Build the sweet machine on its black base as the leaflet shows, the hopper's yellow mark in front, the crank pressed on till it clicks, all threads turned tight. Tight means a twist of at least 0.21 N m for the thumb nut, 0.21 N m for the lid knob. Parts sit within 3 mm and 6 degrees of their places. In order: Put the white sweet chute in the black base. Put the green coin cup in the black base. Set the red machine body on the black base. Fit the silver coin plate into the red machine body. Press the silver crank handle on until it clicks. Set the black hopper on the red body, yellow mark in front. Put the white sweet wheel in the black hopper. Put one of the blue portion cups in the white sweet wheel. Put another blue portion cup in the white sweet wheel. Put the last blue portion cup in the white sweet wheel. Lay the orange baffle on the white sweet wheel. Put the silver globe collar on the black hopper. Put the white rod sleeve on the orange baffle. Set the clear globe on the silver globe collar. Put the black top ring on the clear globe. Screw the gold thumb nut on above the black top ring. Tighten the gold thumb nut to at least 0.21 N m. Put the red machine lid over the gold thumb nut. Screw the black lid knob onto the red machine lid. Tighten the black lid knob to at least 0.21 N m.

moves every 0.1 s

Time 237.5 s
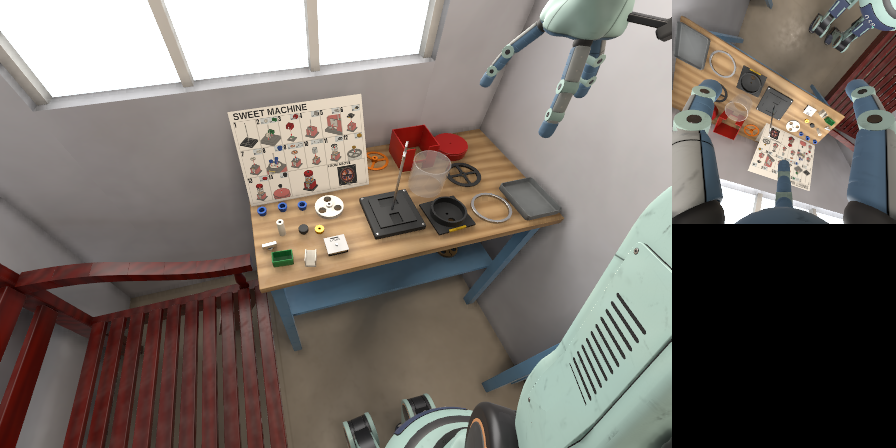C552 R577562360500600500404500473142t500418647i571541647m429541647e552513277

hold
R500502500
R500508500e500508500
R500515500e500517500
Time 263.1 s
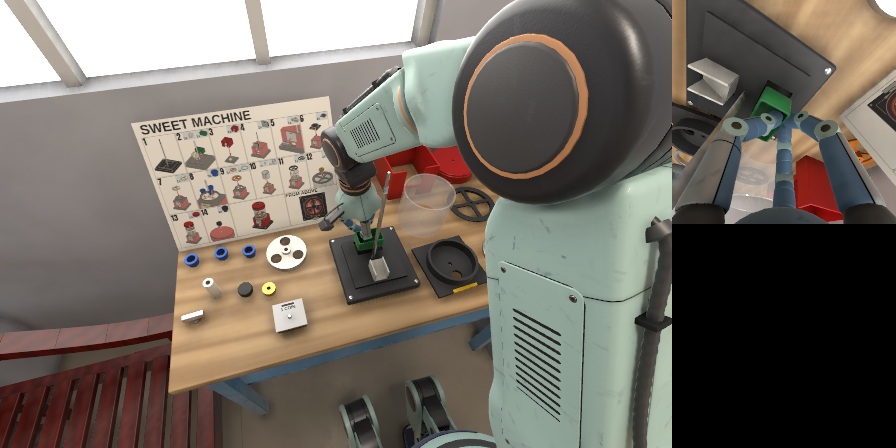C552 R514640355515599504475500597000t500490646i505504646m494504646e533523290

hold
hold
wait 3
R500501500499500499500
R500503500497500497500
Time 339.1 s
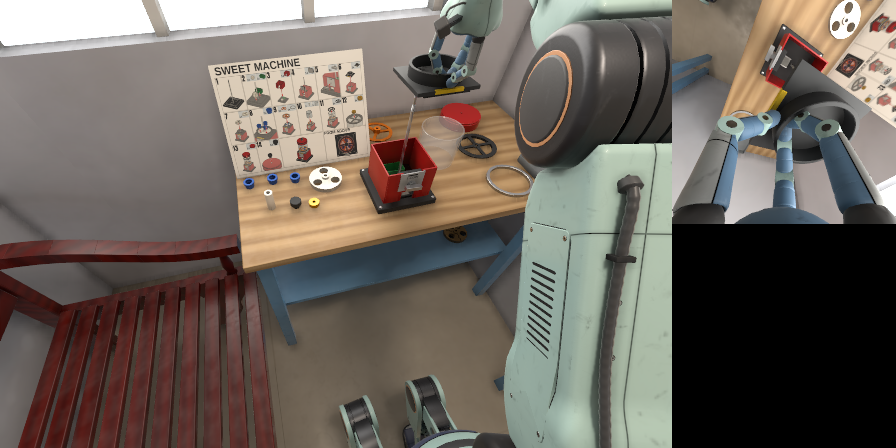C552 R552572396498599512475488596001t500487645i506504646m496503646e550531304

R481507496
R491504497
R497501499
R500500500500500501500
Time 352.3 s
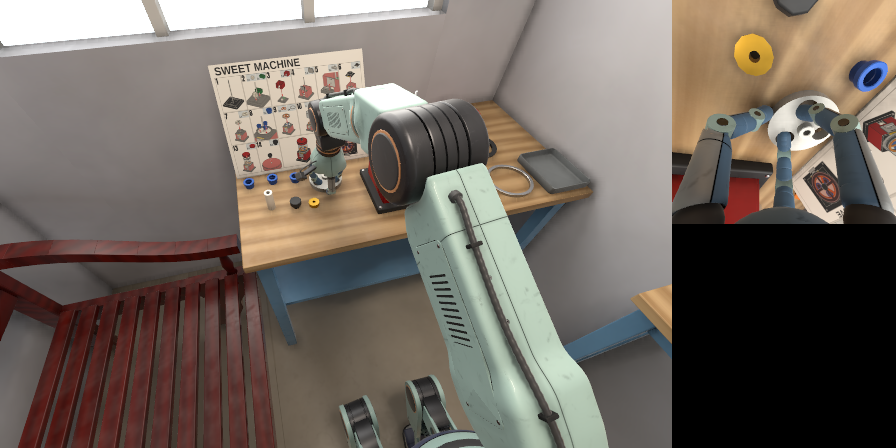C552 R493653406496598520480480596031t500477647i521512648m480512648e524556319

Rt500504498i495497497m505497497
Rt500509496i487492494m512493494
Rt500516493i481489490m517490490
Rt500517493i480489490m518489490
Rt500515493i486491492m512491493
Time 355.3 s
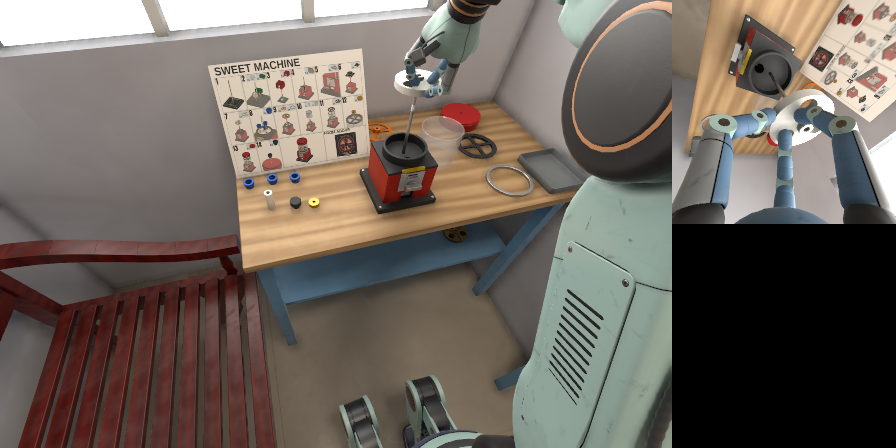C552 R545577398491593535478464590023t500481645i517512647m484511646e548520288

R503502500
hold
R500500500
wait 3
R500501500
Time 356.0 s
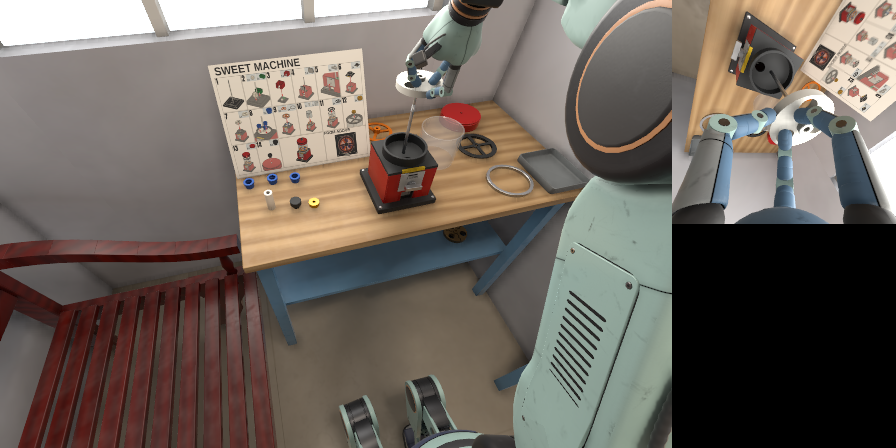C552 R546577398492593536477463590023t500481645i517512647m484511646e548520288

R500503500500499501500
R500505500
R500506500501499500500
R500506500
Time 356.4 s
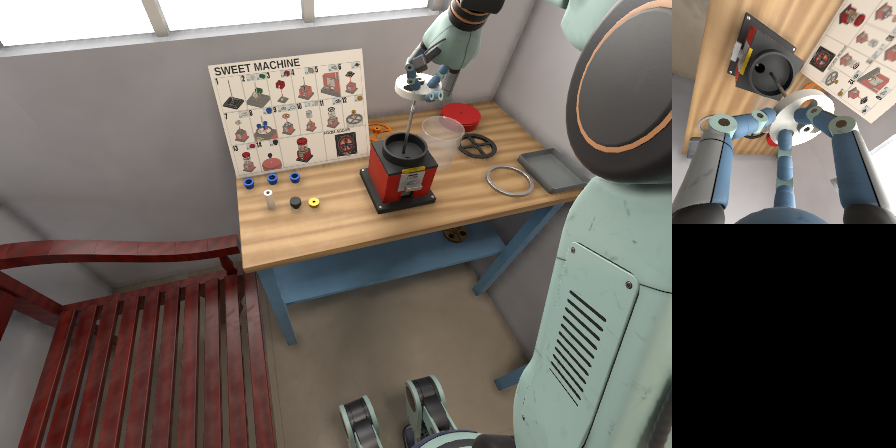C552 R545579398490593536477463590023t500481645i517512647m484511646e548520288

R500505499
R500505500501499501500
R500506500
R501506499
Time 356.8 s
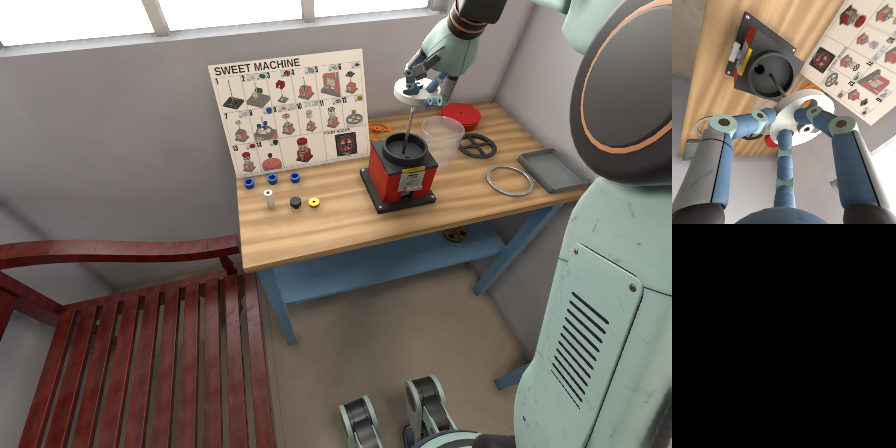C552 R545582398489592537476461589023t500481645i517512647m484511646e548520287

R500505500
R500505500
R500506500
R500506500
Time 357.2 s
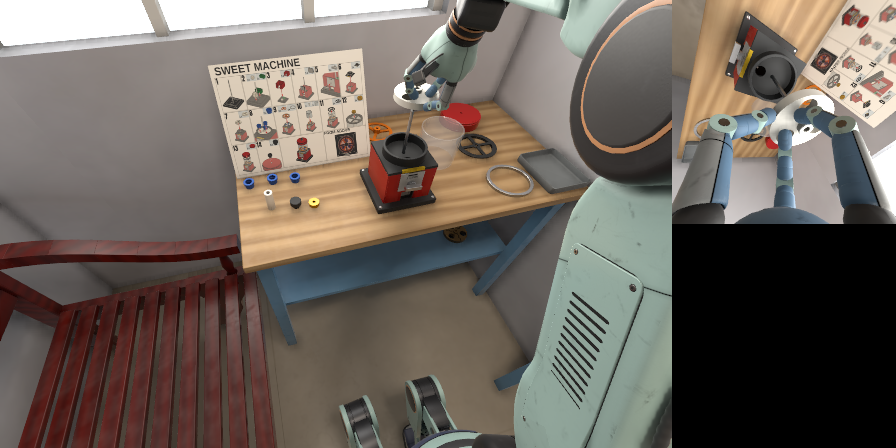C552 R546584398489592537476461589023t500481645i517512647m484511646e548520287

R500506500
R500505500
R500505500
R500506500
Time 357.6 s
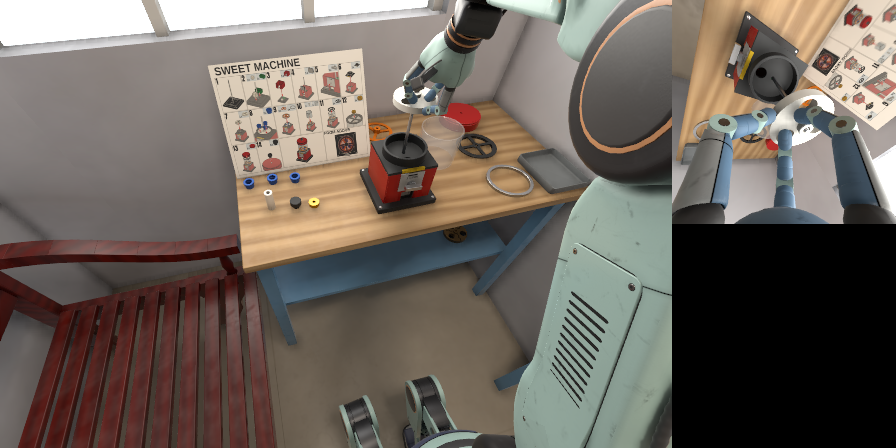C552 R546586398489592537476461589023t500481645i517512647m484511646e548520287

R500506500
R500505500
R500505500
R500506500
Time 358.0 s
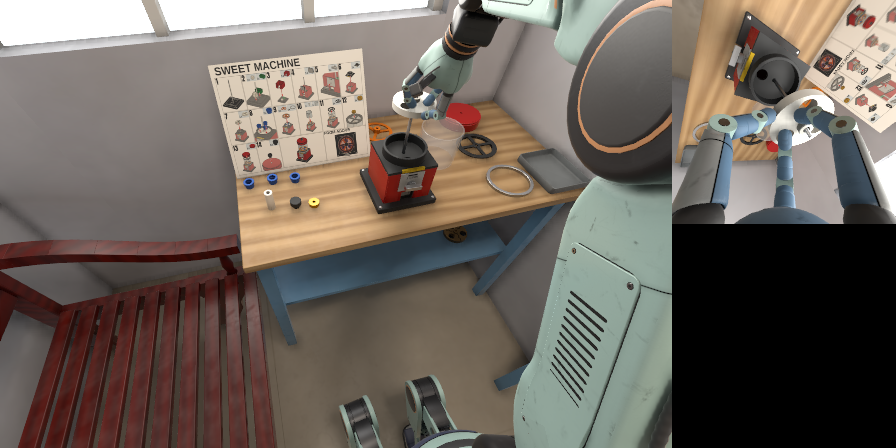C552 R545589398489592537476461589023t500481645i517512647m484511646e548520288

R500506500
R500505500
R500505500
R500505500
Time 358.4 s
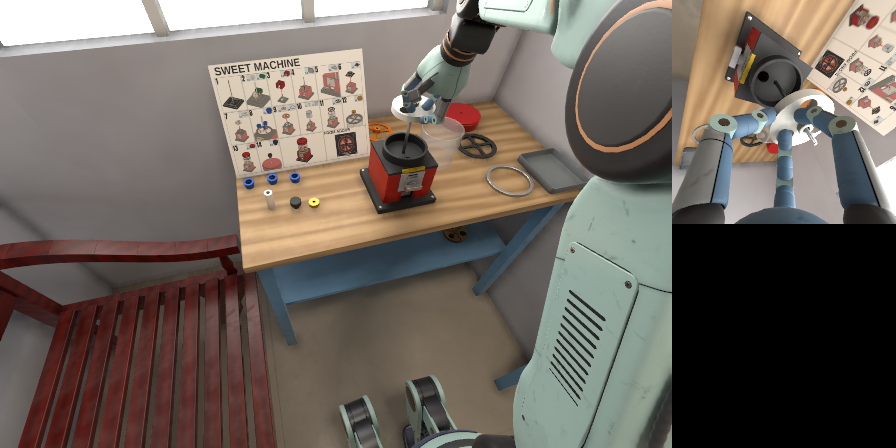C552 R545592398489592537476461589023t500481645i517512647m484511646e548520288

R500504499
R500502499
hold
hold
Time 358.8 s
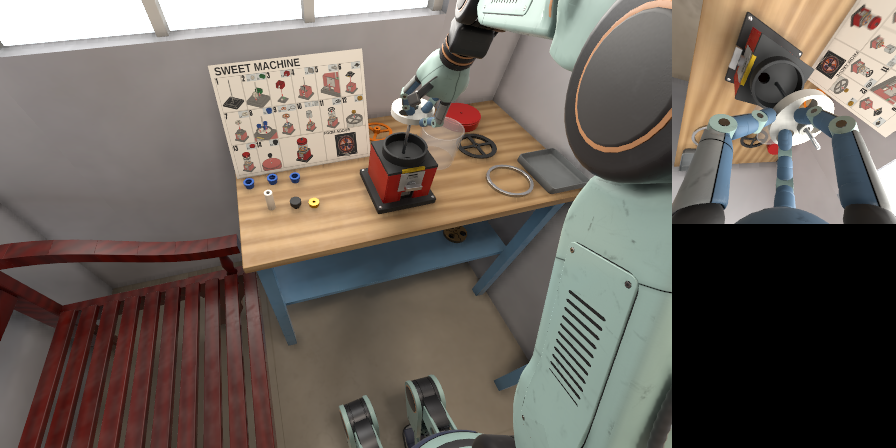C552 R545593398489592537476461589023t500481645i517512647m484511646e548520288

R500506500
R500512500
R500515501
R500514500
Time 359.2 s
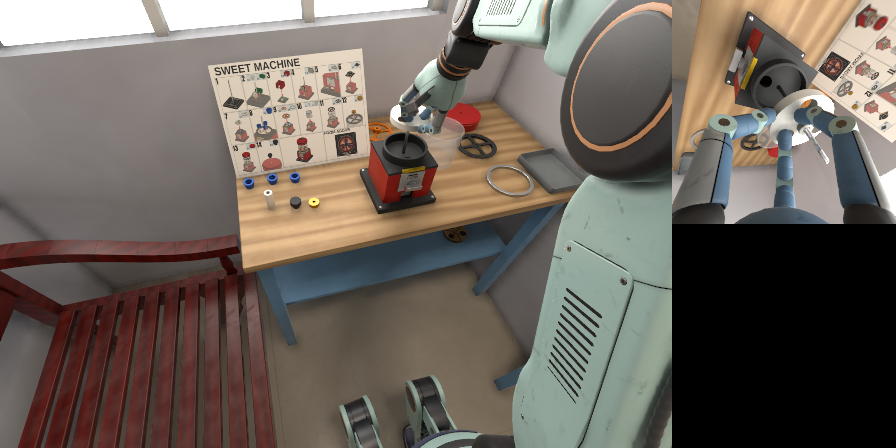C552 R545598398489592537476461589023t500481645i517512647m484511646e548521289

R500514500
R500514500
R500515500
R500515499
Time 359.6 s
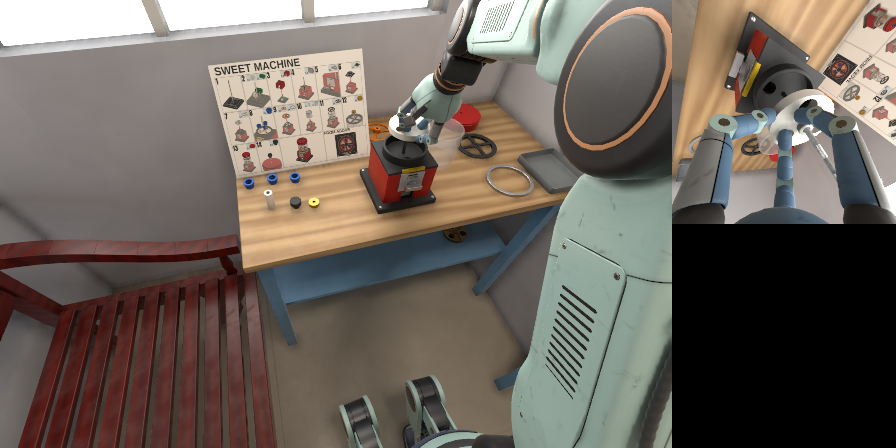C552 R546604398489592537476461589023t500481645i517512647m484511646e548521290

R500514500
R500514500
R500514500
R500514500
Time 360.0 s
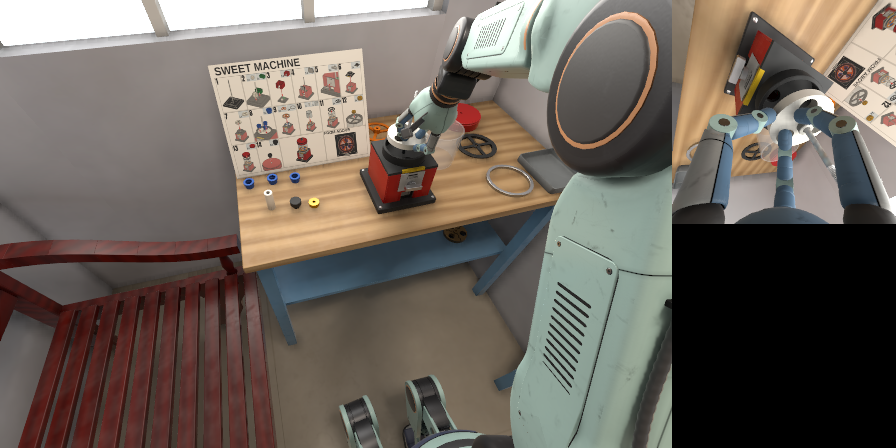C552 R546610397489592537476461589023t500481645i517512647m484511646e548522292

R500512500
R500510500
hold
hold
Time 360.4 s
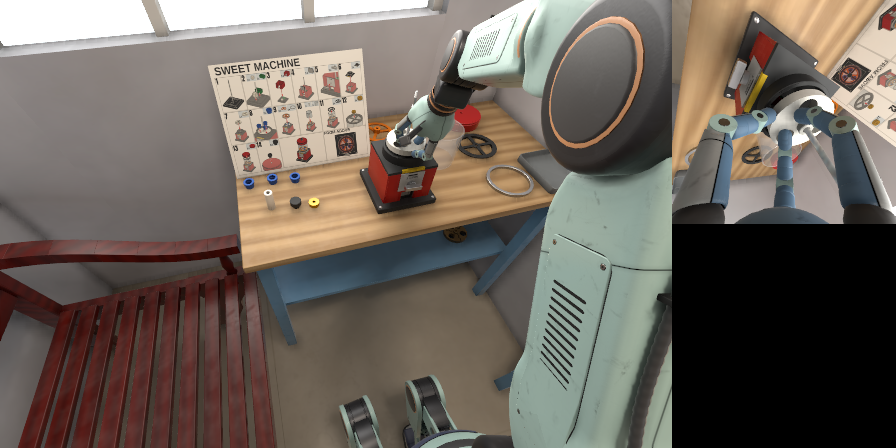C552 R546614398489592537476461589023t500481645i517512647m484511646e548523293

R500500499
hold
hold
R500502500
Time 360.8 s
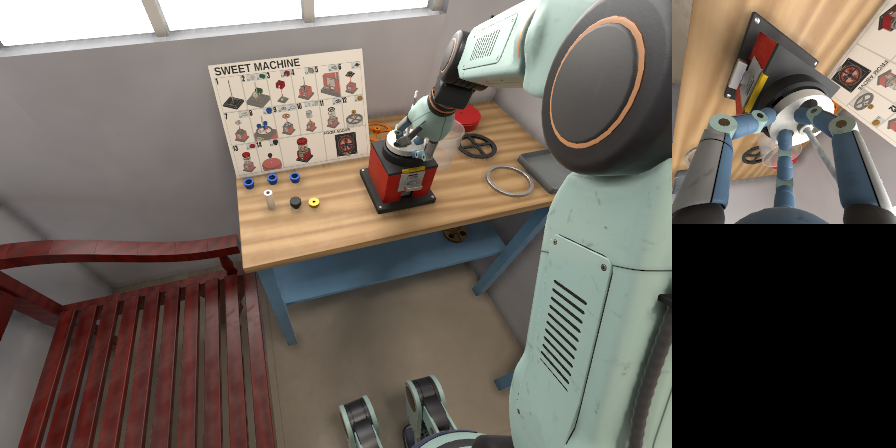C552 R546614397489592537476461589023t500481645i517512647m484511646e548523293

R500504500
R500506500
R500506500
R500499500
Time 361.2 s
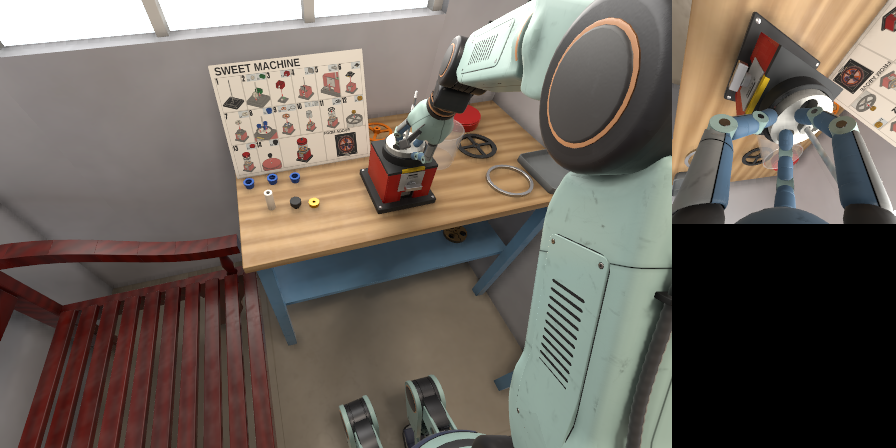C552 R546616397489592537476461589023t500483644i517513647m484512646e548523294

hold
hold
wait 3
R500500500t500511495i483487489
Rt500507497i487490492m512491493
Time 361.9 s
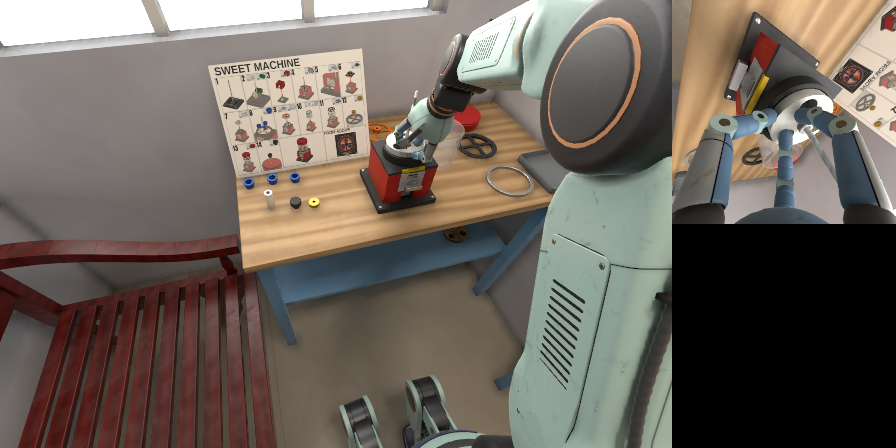C552 R546615397489592537476461589023t500482645i517513647m484512646e548523293

Rt500499500i497495497m503496498
Rt500493501i504499499m495500500
Rt500493502i506500500m494501501
Rt500493502i506501500m493502501
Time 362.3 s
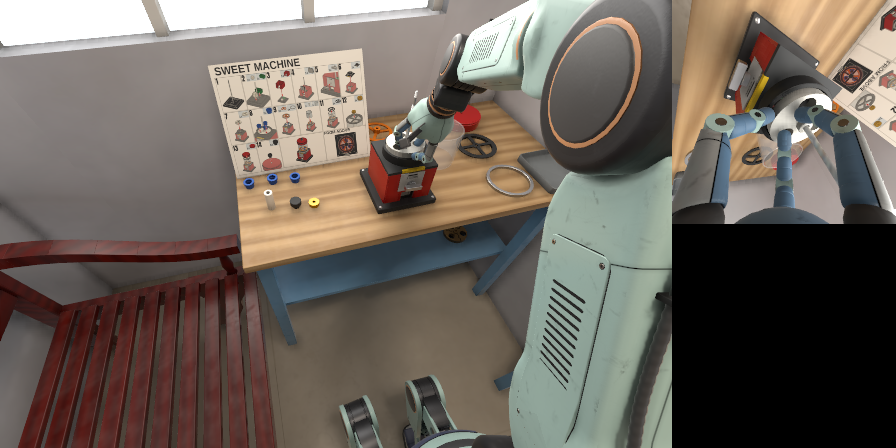C552 R546615397489592537476461589028t500479645i519512646m481511646e548523293

Rt500493503m496502501
Rt500493502i501501500m499501500
Rt500492502
Rt500492502
hold
Rt500492503
hold
Rt500492503
